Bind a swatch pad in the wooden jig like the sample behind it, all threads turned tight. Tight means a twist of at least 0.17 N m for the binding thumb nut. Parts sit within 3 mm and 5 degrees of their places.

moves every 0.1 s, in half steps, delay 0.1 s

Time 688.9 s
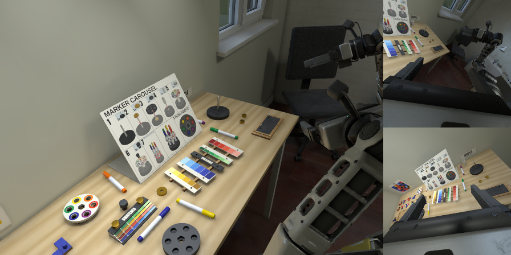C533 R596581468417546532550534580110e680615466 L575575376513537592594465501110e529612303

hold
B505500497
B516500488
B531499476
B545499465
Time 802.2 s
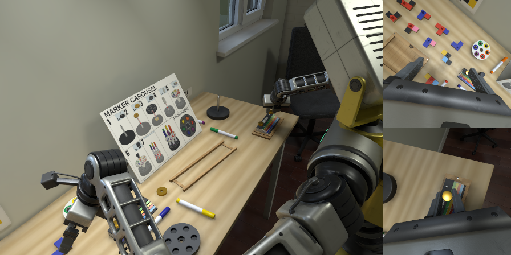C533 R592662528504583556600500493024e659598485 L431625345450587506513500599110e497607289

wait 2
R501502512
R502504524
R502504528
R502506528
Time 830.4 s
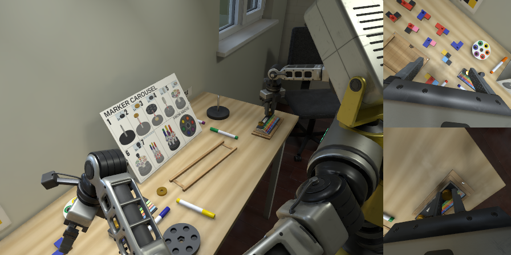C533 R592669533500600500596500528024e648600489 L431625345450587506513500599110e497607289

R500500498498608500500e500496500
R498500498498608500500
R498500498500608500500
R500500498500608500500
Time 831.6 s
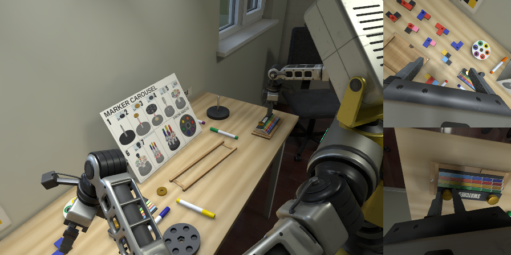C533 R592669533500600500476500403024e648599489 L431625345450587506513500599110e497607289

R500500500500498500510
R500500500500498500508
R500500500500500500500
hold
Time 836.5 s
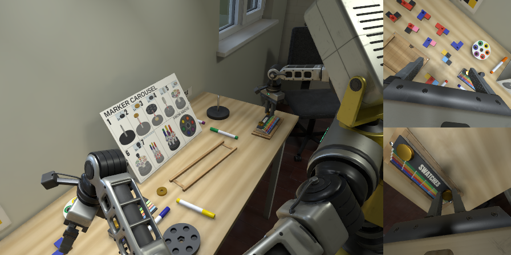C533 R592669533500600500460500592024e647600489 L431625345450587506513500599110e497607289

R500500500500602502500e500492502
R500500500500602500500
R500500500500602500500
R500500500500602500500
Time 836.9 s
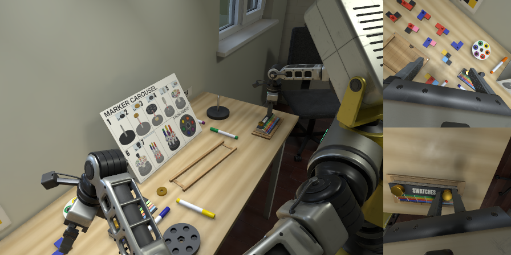C533 R592669533500600500535500594024e647599489 L431625345450587506513500599110e497607289

R500500498500602500500
R500500498500602500500
R500500500500602500500
R500500500500602500500
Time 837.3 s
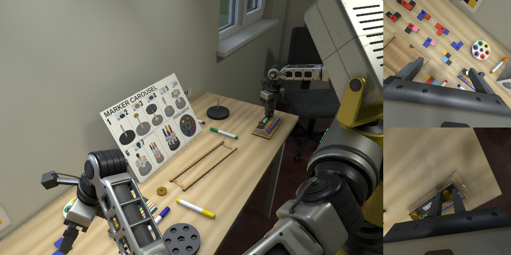C533 R592669533500600500590500544024e648599489 L431625345450587506513500599110e497607289

R500500500500602500500
R500500498500602500500
R500500498500602500500
R498500498500600500500
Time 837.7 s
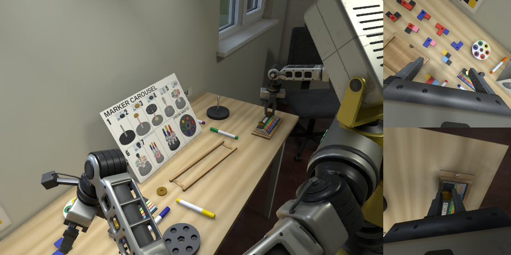C533 R592669533500600500595500470024e648600489 L431625345450587506513500599110e497607289

R498500500500590500500e496494502
R498500500500578500500
R500500500500574502500
R500500500500572502500
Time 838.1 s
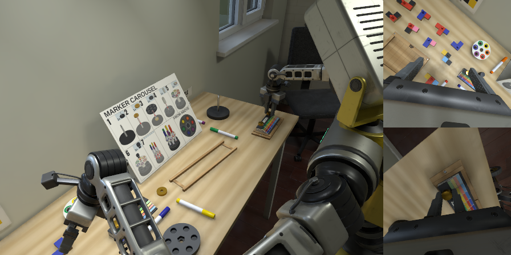C533 R592669533500600500557500418025e647599489 L431625345450587506513500599110e497607289

R500500500500572500500
R500500500500572500500
R500500500500572500500
R502500500500568500500
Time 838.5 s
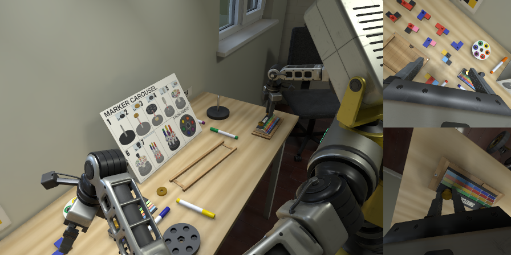C533 R592669533500600501508501400024e648599489 L431625345450587506513500599110e497607289

R500500500500544500500
hold
hold
hold
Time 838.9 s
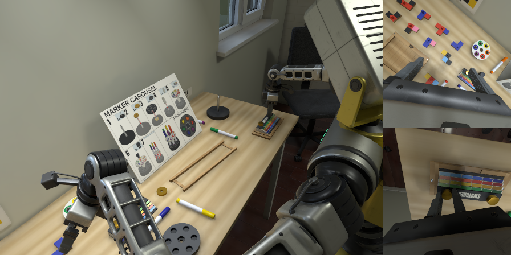C533 R592669533500600501477501403024e648600489 L431625345450587506513500599110e497607289

R500500500498502500510
R500500500498502500509
hold
hold
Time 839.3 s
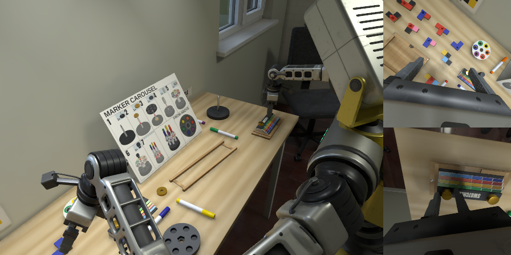C533 R592669533500600500476500403033e648600489 L431625345450587506513500599110e497607289

R498490498
R496470494502498500500
R489458493506492498500
R481458489510482497500
R475462486514474497500
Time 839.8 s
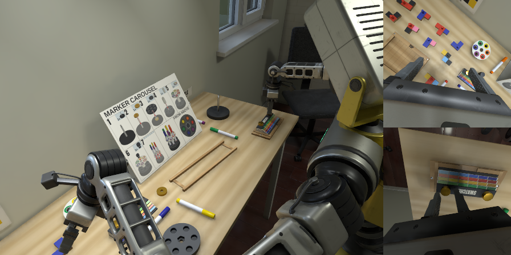C533 R591664532500600502478502402033e648598489 L431625345450587506513500599110e497607289

R471464482516470497500
R466468480516468497500
R462472479516468499500
R460476477516470499500
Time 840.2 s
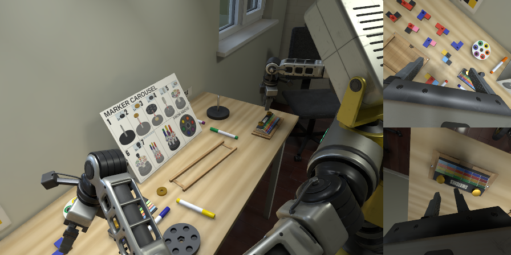C533 R585656529501599513500513401033e649597489 L431625345450587506513500599110e497607289

R460476477516470501500
R458476475516470501500
R458478475514470503500e492488505
R456480475514468503500e492488503
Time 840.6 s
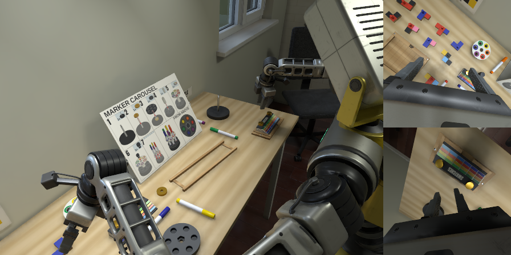C533 R576651523496597525522525406033e647596489 L431625345450587506513500599110e497607289

R456480475516468505500e492494503
R456480475516470505500e494502500
R456478475515470507500e494500502
R456480473513470507500
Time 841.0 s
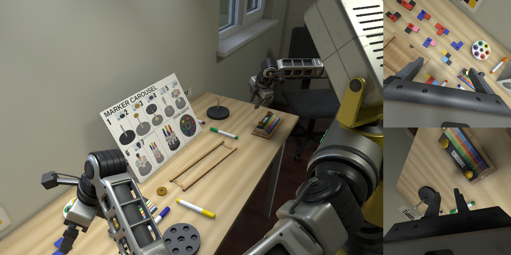C533 R566646518487593535542537417033e646595490 L431625345450587506513500599110e497607289

R458480473513470507500
R462482479513474507500
R471486484509480507500
R483492489504488504500
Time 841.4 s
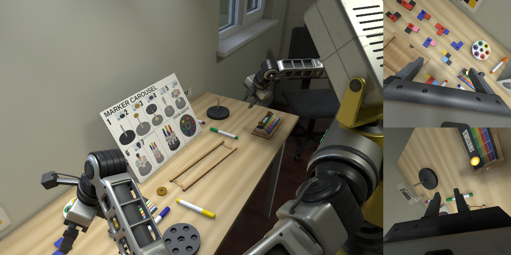C533 R557642512474588539556547432033e644595490 L431625345450587506513500599110e497607289

R494496494502496502500
hold
hold
hold
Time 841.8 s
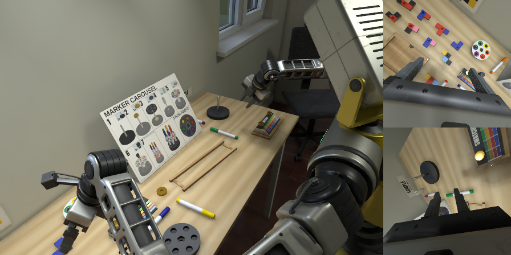C533 R555640511470587540559550436033e644595491 L431625345450587506513500599110e497607289

hold
hold
hold
hold
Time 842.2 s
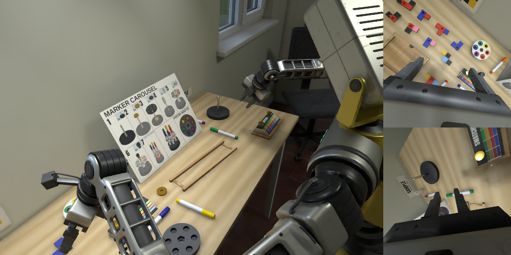C533 R555641511470587540559550436033e644595490 L431625345450587506513500599110e497607289

hold
hold
hold
hold
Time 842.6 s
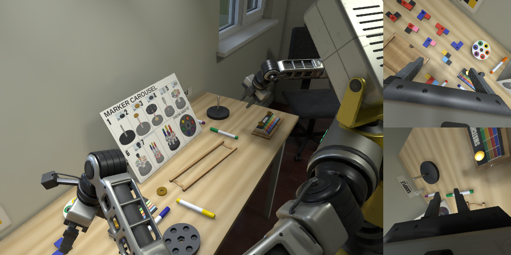C533 R555641511470587540559550436033e644595490 L431625345450587506513500599110e497607289

done
